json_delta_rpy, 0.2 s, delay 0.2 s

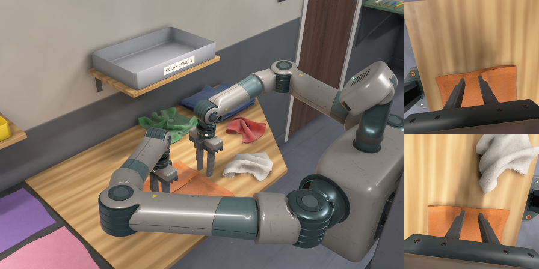R 596 26 56, 3 0 -100, -100 5 -3, 40. L 593 253 55, 3 0 -100, 100 2 3, 40. Base. Camera -207 891 1015, 57 -60 -56, -73 -69 0

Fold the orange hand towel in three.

{"right": {"position": {"x": -36.1, "y": -0.4, "z": -8.1}, "rotation": {"roll": 0.0, "pitch": -0.5, "yaw": 0.1}}, "left": {"position": {"x": -32.8, "y": -0.7, "z": -8.0}, "rotation": {"roll": 0.0, "pitch": -0.3, "yaw": 0.0}}}
